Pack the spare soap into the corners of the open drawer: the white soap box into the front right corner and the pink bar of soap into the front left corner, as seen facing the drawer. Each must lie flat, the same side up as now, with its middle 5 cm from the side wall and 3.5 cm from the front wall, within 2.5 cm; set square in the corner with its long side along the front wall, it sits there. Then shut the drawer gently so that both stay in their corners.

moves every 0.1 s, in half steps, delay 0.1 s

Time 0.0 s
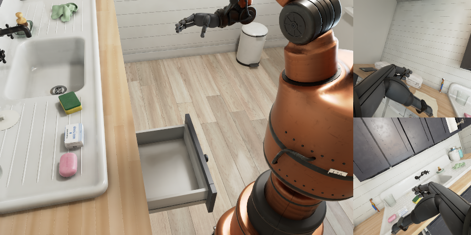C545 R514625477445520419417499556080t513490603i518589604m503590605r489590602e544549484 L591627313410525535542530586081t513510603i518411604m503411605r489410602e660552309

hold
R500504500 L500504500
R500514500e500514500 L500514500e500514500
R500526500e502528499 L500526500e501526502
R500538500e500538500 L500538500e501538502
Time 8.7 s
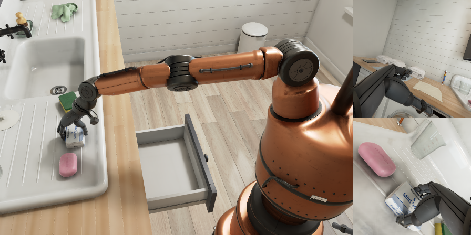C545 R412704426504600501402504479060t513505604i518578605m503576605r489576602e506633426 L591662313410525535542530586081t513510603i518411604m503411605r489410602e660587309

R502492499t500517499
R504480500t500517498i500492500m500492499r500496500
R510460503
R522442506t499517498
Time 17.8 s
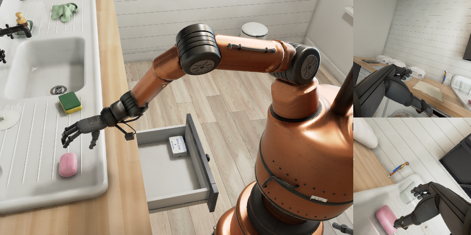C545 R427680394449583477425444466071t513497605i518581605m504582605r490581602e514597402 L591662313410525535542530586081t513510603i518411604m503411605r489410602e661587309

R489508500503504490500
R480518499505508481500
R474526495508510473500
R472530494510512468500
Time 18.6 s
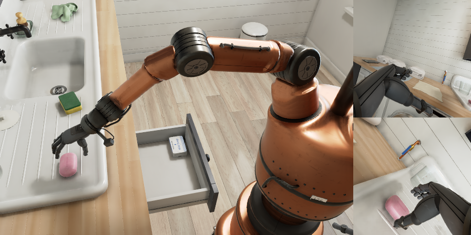C545 R418690394479597492406477473071t513497605i518581605m504582605r490582602e511603409 L591662313410525535542530586081t513510603i518411604m503411605r489410602e661587309

R497514497503502492500e488512544
R503524490503500490500
R498516494503500490500
R486496502502504495500e488528576
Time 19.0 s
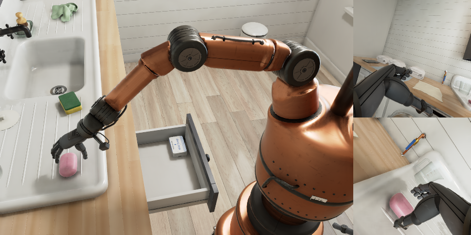C545 R418694393485599495405485474071t513497605i518581605m504582605r490582602e507608422 L591662313410525535542530586081t513510603i518411604m503411605r489410602e661587309

R484488502501504497500e490528545
R491500495502502495500e494532522
R493520494503502490500
R487540495504504483500
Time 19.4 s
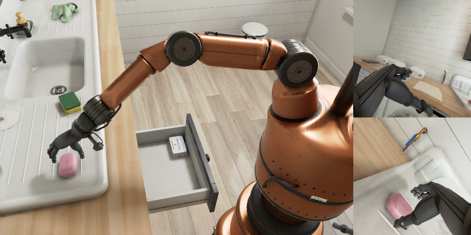C545 R415695394490599498403489477071t513497605i518581605m504582605r490582602e506615429 L592662313410525535542530586081t513510603i518411604m503411605r489410602e661587309

R488552498503504481500
R495546498502502488500
R499528498502500495500
hold
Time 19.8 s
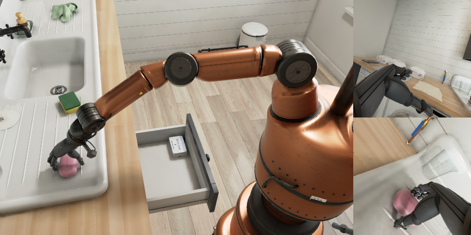C545 R414704394500600500402500479071t513497605i518581605m504582605r490582602e506631424 L591662313410525535542530586081t513510603i518411604m503411605r489410602e661587309

hold
hold
hold
hold
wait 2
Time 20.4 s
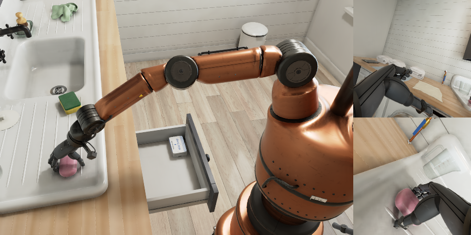C545 R414705394500600500402500479071t513497605i518581605m504582605r490582602e506631424 L591662313410525535542530586081t513510603i518411604m503411605r489410602e661587309

hold
Rt500504500i500495500m500495500r500495500
hold
Rt500504500i500495500m500495500r500495500
Rt500503500i500495500m500495500r500495500
Rt500504500i500495500m500495500r500495500
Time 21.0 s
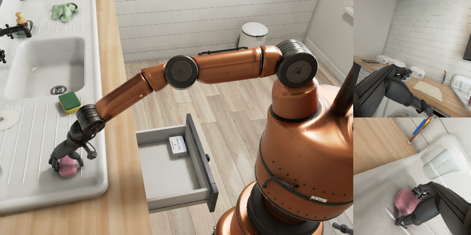C545 R414705394500600500402500479062t513502605i517576605m504576605r490577602e506631424 L591662313410525535542530586081t513510603i518411604m503411605r489410602e661587309

Ri500495500m500495500r500495500
Rt500503500i500495500m500495500r500495500
Rt500503500i500495500m500495500r500495500
Rt500501500i500499500m500499500r500494500
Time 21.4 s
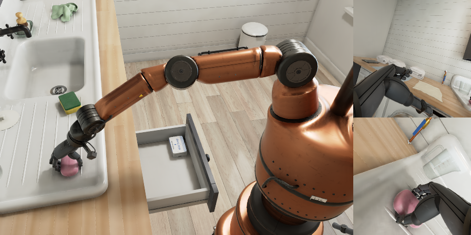C545 R414705394500600500402500479054t513504605i517571605m504571605r490571602e506631424 L591662313410525535542530586081t513510603i518411604m503411605r489410602e661587309

Rt500508500i500497500m500499500r500496500
Rt500516499i500494499m500498499r500499500
Rt500519499i500492499m500496499r500498500
R502494499t500519498i500490499m500494499
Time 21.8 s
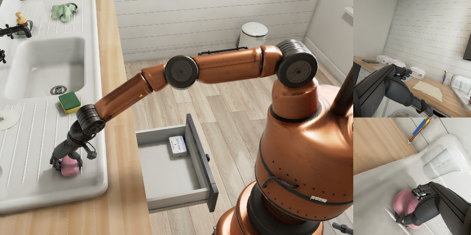C545 R414705394500600500402500479051t513506605i517569605m504570605r490569602e506631424 L591662313410525535542530586081t513510603i518411604m503411605r489410602e661587309

R504482500i500489499m500493499
R510464503
R520446502
R538442504
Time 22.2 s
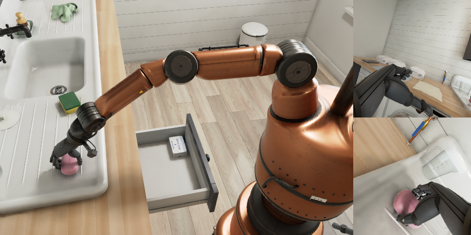C545 R416699394500600500402500479049t513507605i518569605m504569605r489569602e506621428 L591662313410525535542530586081t513510603i518411604m503411605r489410602e661587309

R567452505501500497500
R587470507
R594488507e527394482
R595498504500502496500e528414469
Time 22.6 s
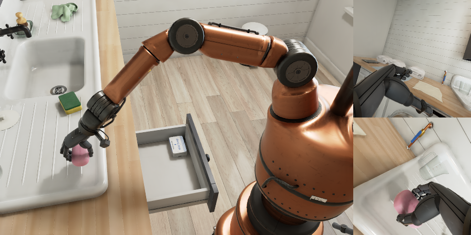C545 R430691394500600500402500479049t513507605i518568605m504569605r489569602e510597429 L591662313410525535542530586081t513510603i518411604m503411605r489410602e661587309

R594502502e524438490
R592506503500502496500e518460523
R592504503500500496500e514472540
R598504503
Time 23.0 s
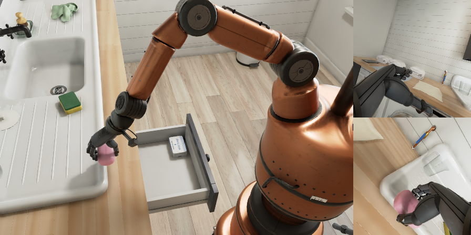C545 R450692395503600501402503479049t513507605i518568605m504569605r489569602e515586433 L591662313410525535542530586081t513510603i518411604m503411605r489410602e661587309

R606504500
R608506501501500497500
R607514503500500496500
R604524507
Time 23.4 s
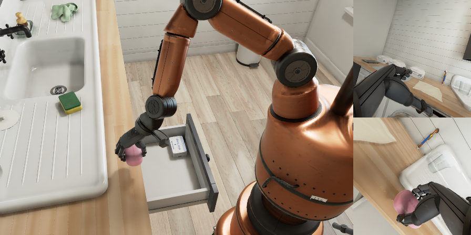C545 R470693395504600501402504479049t513507605i518568605m504569605r489569602e517583438 L591662313410525535542530586081t513510603i518411604m503411605r489410602e661587309

R599534509t499518498e491524521
R597544510501500497500e482542518
R591554512e474558515
R583560513
